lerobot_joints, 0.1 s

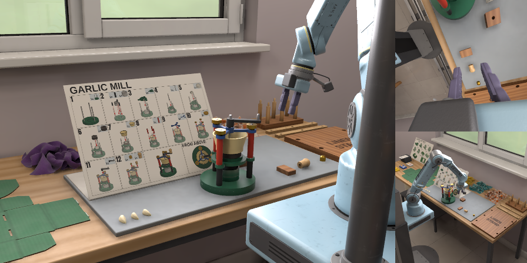R joints 41 28 18 117 -4 48 -128, 458 -149 964, 2 25 -97, 99 -10 0, 34. Torso joints 533. Base. Camera -412 693 1252, 81 -50 -29, -52 -85 1
{"j1.pos": 40.8, "j2.pos": 28.0, "j3.pos": 18.1, "j4.pos": 116.8, "j5.pos": -4.5, "j6.pos": 48.5, "j7.pos": -127.6, "grip.pos": 47, "t1.pos": 532.7, "forward.pos": 0.0, "left.pos": 0.0, "turn_left.pos": 0.0}

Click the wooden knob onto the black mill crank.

{"j1.pos": 47.1, "j2.pos": 34.1, "j3.pos": 19.5, "j4.pos": 111.6, "j5.pos": -7.3, "j6.pos": 52.6, "j7.pos": -138.6, "grip.pos": 47, "t1.pos": 532.6, "forward.pos": 0.0, "left.pos": 0.1, "turn_left.pos": 0.0}
